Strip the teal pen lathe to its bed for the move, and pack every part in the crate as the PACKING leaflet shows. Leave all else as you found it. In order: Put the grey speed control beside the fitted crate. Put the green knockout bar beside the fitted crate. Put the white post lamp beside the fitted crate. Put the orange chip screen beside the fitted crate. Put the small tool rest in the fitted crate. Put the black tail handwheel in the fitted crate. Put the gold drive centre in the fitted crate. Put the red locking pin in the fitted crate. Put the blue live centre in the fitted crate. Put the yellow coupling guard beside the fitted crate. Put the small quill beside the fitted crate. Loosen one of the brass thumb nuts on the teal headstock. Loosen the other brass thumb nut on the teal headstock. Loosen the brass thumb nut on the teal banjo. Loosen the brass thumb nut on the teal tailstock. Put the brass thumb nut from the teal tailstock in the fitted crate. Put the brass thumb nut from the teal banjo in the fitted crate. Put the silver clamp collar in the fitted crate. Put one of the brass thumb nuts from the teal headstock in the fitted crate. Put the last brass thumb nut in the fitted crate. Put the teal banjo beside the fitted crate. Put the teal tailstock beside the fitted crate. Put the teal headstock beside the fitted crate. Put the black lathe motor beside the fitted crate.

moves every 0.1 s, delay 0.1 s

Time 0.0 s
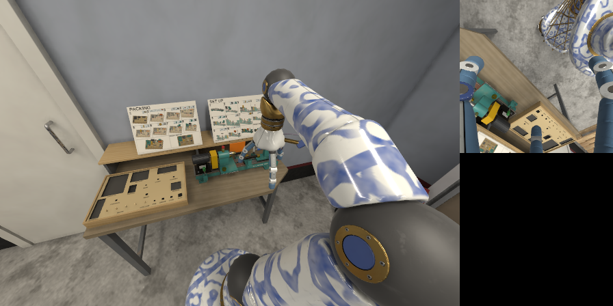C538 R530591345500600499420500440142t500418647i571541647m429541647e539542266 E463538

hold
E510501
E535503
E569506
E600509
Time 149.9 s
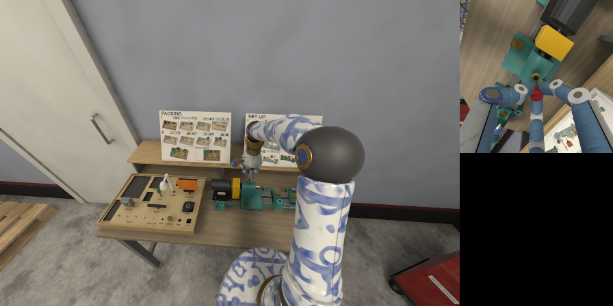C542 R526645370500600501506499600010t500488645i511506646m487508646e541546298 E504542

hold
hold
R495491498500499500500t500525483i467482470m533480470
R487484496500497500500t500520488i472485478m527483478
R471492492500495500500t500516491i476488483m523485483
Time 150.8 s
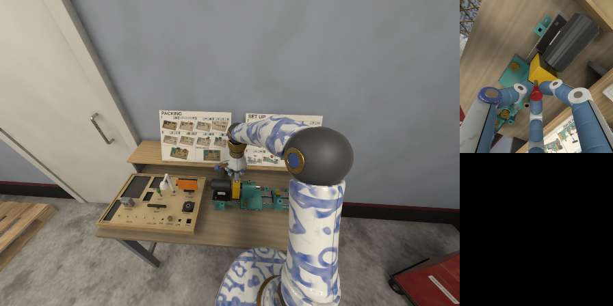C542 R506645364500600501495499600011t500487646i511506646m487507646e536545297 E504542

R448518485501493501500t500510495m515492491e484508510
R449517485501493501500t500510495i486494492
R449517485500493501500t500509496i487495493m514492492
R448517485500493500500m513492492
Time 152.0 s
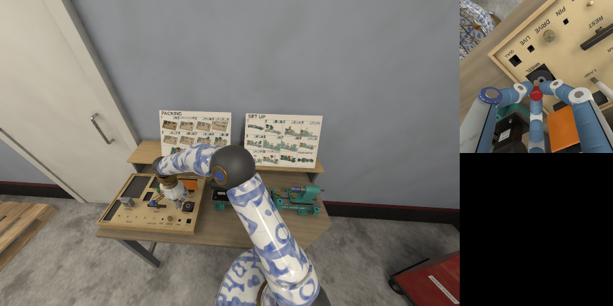C542 R440668345501600502465498594012t500487646i512506646m487508646e503564308 E504542

R450518486500493501500
R457522488501494501500
R466526490501495501500
R481523495
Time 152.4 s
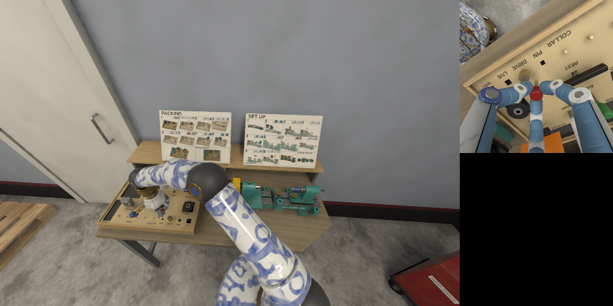C542 R418678339500600503456498590012t500487646i512507646m487508646e486580308 E504542

R493519499
R499510500
hold
hold
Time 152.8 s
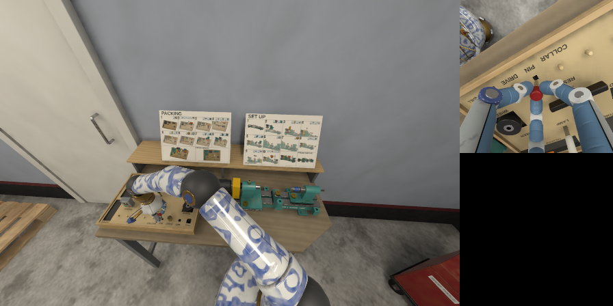C542 R416683339500600503455497589012t500487646i512507646m487508646e484584308 E504542

hold
hold
R500500500
R500502500499499499500
R500507501498499499500
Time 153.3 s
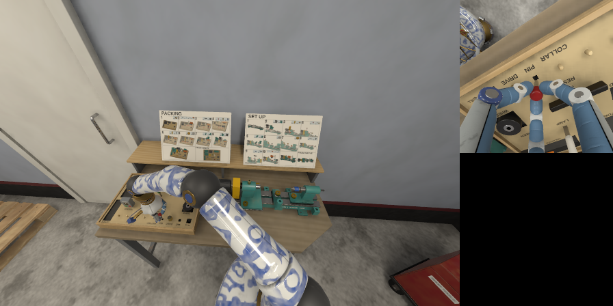C542 R416683339500600503455497589012t500487646i512507646m487508646e484584308 E504542

R500508501498499499500
hold
hold
hold
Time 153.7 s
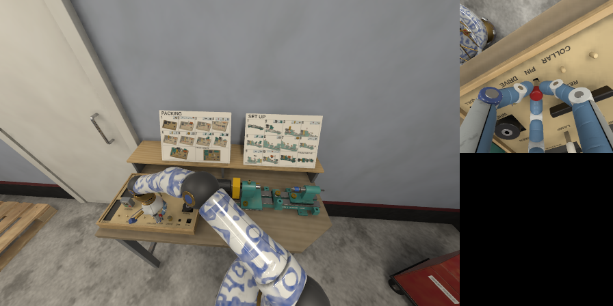C542 R416685339501600501454500589012t500487646i512507646m487508646e483587309 E504542

R500500500
R500501499
R500502499
R501503500
R501504500
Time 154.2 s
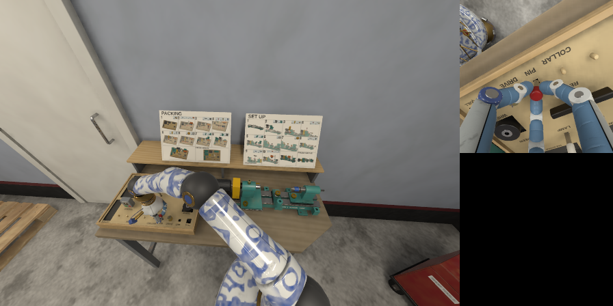C542 R416686339501600501454500589012t500487646i512507646m487508646e483587309 E504542

R500503500
R500502500
hold
hold
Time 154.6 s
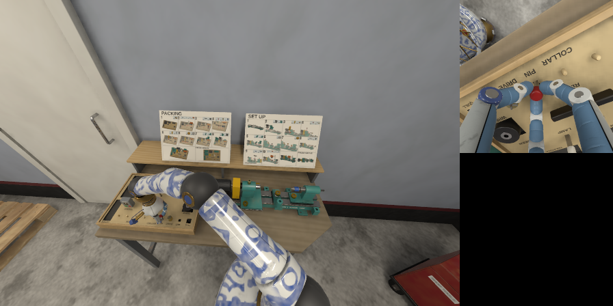C542 R416687339501600501454500589012t500487646i512507646m487508646e482588309 E504542

hold
R500504500
R500508500
R500509500
R500507500
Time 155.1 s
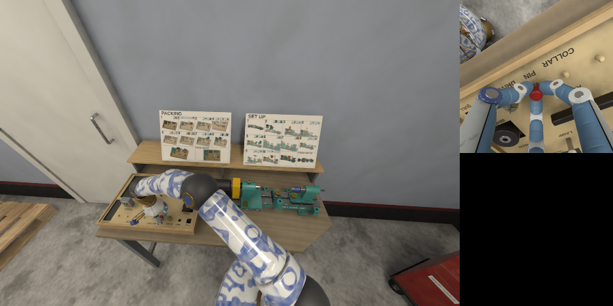C542 R416690339501600501454500589012t500487646i512507646m487508646e482589309 E504542

R500504500
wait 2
Rt499506497i491496496m510494495
Rt500502499i497499499m503498499
Rt500499500i501500500m499500500
Rt500499500i501501500m499501500
Rt500498500i501501500m499501500
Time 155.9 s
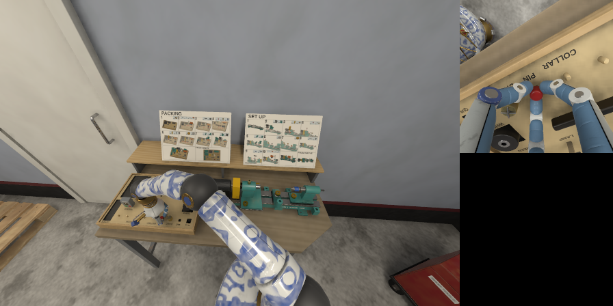C542 R416691339501600501454500589015t500485647i513507647m485508647e482590310 E504542

Rt500498500i502501500m498501500
Rt500494500i505503500m495503500
Rm496502500
Rm498501500
hold
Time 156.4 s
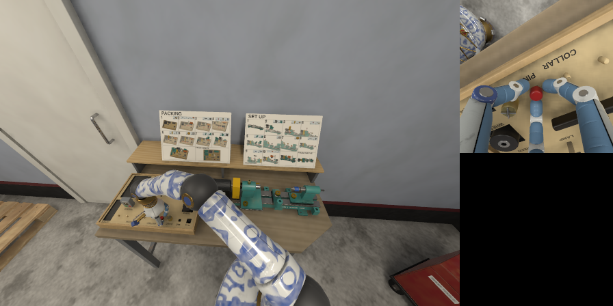C542 R416691339501600501454500589025t500480647i517510647m481511647e482590310 E504542

Rt500499500i501501500
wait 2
R500488498
R500476494499499499500
R500470478499495498500e504481493
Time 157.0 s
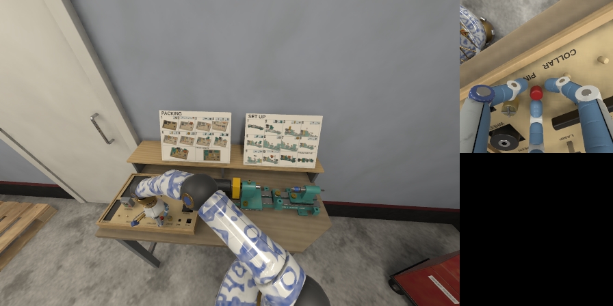C542 R416688338501600501454500589028t500478647i519511647m481511647e482587309 E504542

R502472465499490496500
R519477469498483494500
R538483483496478491500t500497500i503501500m498501500
R551488499494475490500t500492500i507504500m493504500
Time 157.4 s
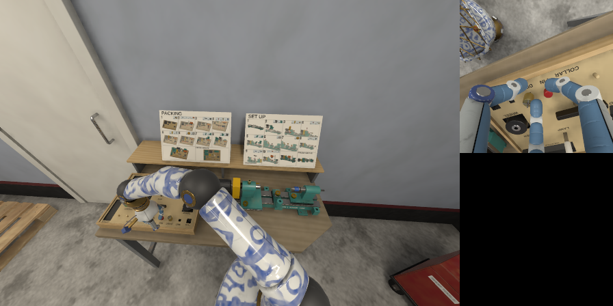C542 R419678328506600500442504581028t500478647i519511647m481511647e485579306 E504542

R554491507493475490500t500489500i510506500m490506500
R556492511493475490500
R556492512493475490500
R557493512494475490500
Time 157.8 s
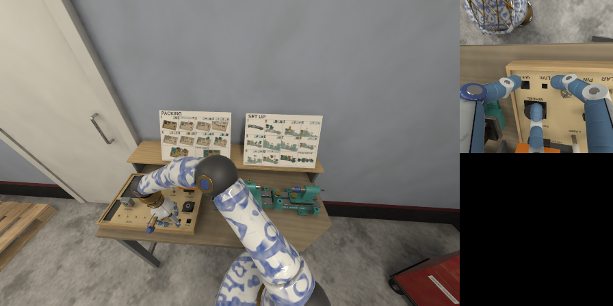C542 R442674328520598496418519555048t500468647i527516647m473516647e495570309 E504542

R557493511493475490500
R557493511492475490500
R557493512491476490500
R557492512489477490500e526493508
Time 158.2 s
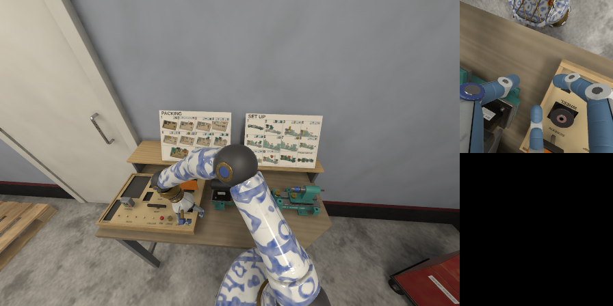C542 R466670333534594496408534520051t500466647i529517647m471517647e506564311 E504542

R557492511487477490500
R557493512487478490500
R557493511487478490500
R557493511486478490500
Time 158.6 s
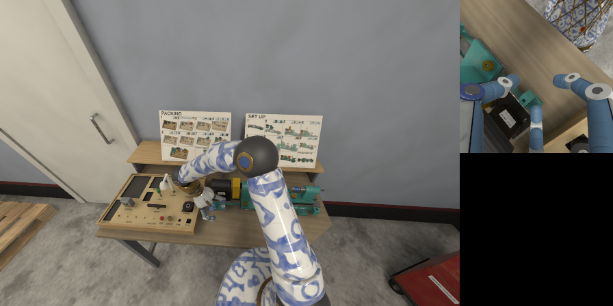C542 R490667338547588495413545482051t500466647i529517647m471517647e517561313 E504542

R557493511486478490500
R556493511485479491500
R557492511485479491500
R557492512484480491500
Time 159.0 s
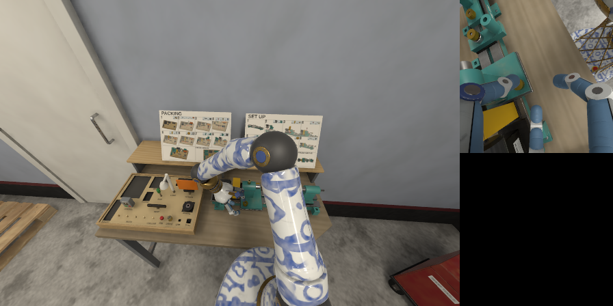C542 R514664342560580494430548447051t500466647i529517647m471517647e526558313 E504542

R557493512482481491500
R557493511481482491500
R557493511481483491500
R557492511480483491500e521503504
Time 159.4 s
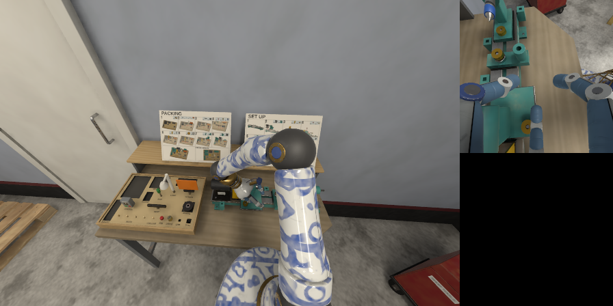C542 R538660347570571493454537419051t500466647i529517647m471517647e535557313 E504542

R556493511480483491500e521503504
R556495513481483491500
R554497516482484491500
R544505523485487493500
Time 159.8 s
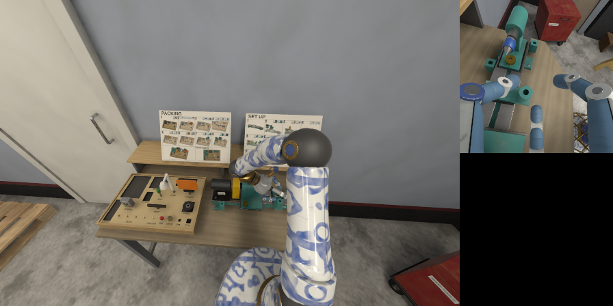C542 R562657352580560493480515403051t500466647i529517647m471517647e543558315 E504542

R532513528490491495500
R518515526495495497500
R507512519
R502507510
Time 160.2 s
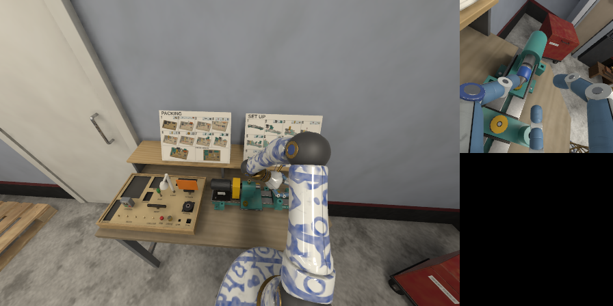C542 R576661362585553494493500400051t500466647i529517647m471517647e547564321 E504542

R501502503500499500500
R500500500
hold
R501501500
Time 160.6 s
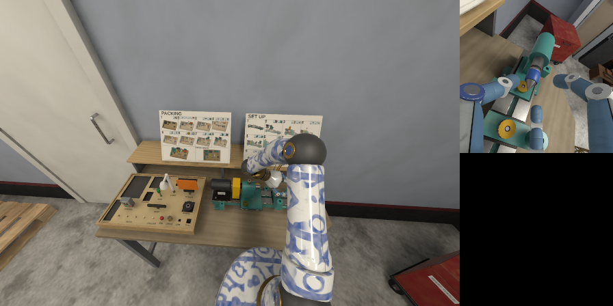C542 R576662365585552495494500400051t500466647i529517647m471517647e547566323 E504542

R506504498
R512507497499501499500
R515509497
R515509498
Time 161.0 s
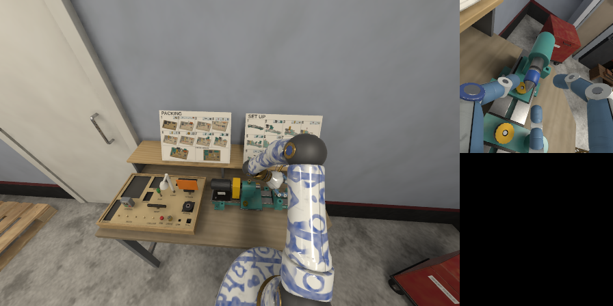C542 R579664364585552494494499400051t500466647i529517647m471517647e548567324 E504542

R513508498
R510506498
R506503499
hold
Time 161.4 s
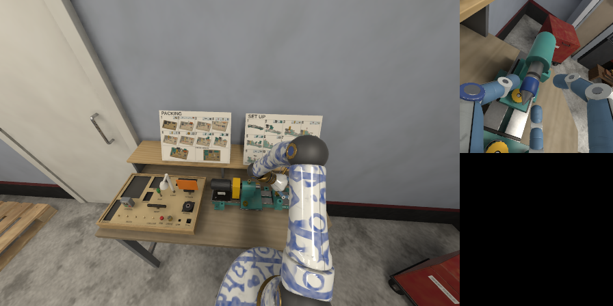C542 R585668363585552494493499400051t500466647i529517647m471517647e551569324 E504542

R500500500
Rt500503500i497498500m503498500
Rt500505500i495497500m505497500
Rt500505500
Rt500505500i495497500m505497500
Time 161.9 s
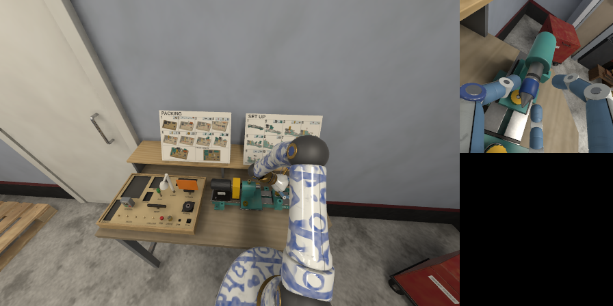C542 R585668363585552494494499400046t500469647i527516647m473516647e551569324 E504542

Rt500499500i495497500m505497500
Rt500499500i495497500m505497500
Ri495497500m505497500
Ri495497500m505497500
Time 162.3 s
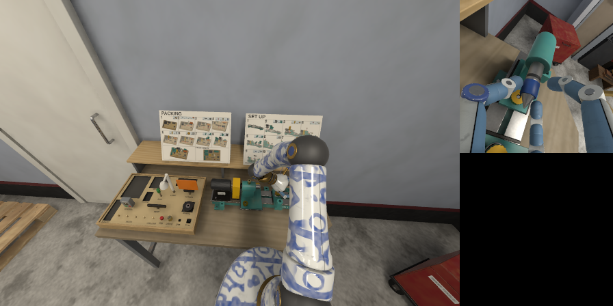C542 R585668363585552494494499400035t500470647i520512647m479512647e551569324 E504542

Ri495497500m505497500
Ri495497500m505497500
Ri495497500m505497500
Ri495497500m505497500
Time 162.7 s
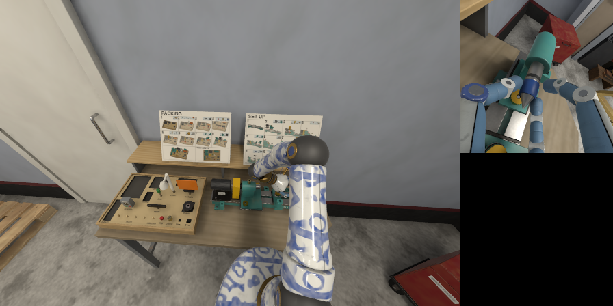C542 R585668363585552494494499400027t500470647i515509647m485509647e551569324 E504542

Ri495497500m505497500
Ri495497500m505497500
Ri495497500m501499500
Rt500502499i498499498m503498498
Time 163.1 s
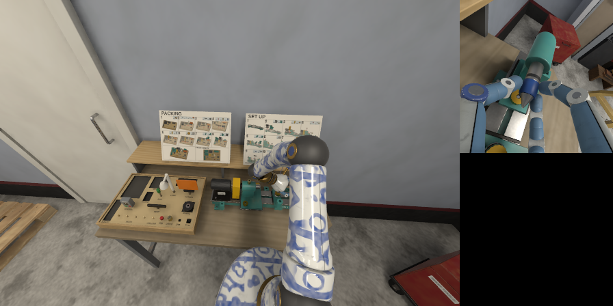C542 R585668363585552494494499400020t500470647i510506647m489506648e551569324 E504542

Rt500515495i485491489m517490489
Rt500527488i473483476m529483476
Rt500534482i468480468m534479467
Rm531479468
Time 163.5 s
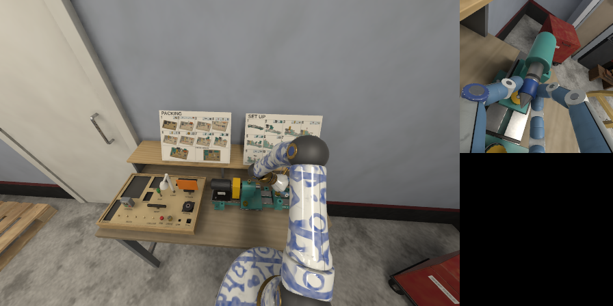C542 R585668363585552494494499400012t500472646i506504645m494505645e551569324 E504542

hold
Ri469480470
Rm530478469
hold
R499500500
R498500500
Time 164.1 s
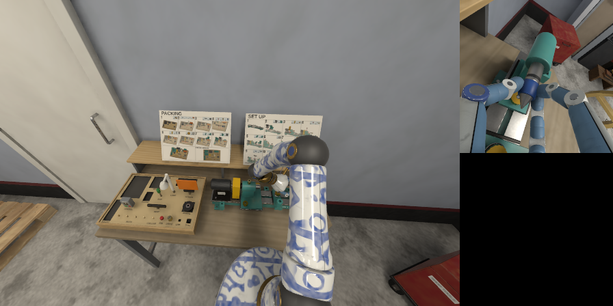C542 R585668363585552494494499400011t500473646i505504644m495505645e551569324 E504542

hold
R497500500i470479470
R492500500
R486500501m529477469
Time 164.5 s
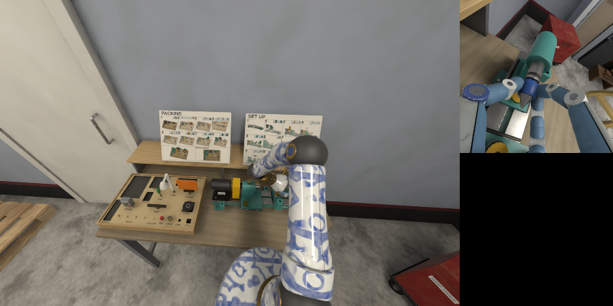C542 R584668363585552494494499400011t500473646i505504644m495505645e550569325 E504542

R481500501e495504504
R478500501
R480501501i471479471
R484501501500501500500
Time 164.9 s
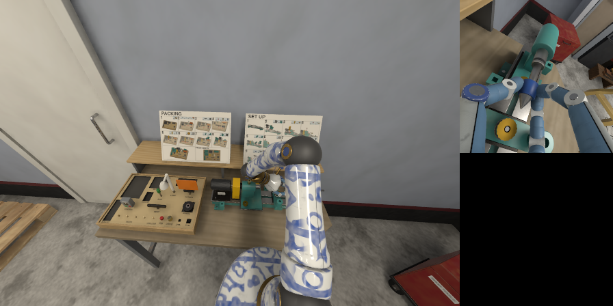C542 R575668364585552494494499400011t500472646i505504644m495505645e548570326 E504542

R492500501
R498499500
R500499500
Rt500533482i472479472m529477470
R500499498
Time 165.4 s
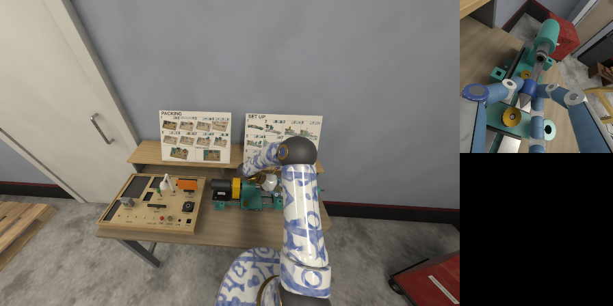C542 R572668364585552493493499400011t500472646i505504644m495505645e545571327 E504542

R499495489502500501500
R495491479506501503500
R483488469511504505500
R471488464515506508500i473479473m528476471
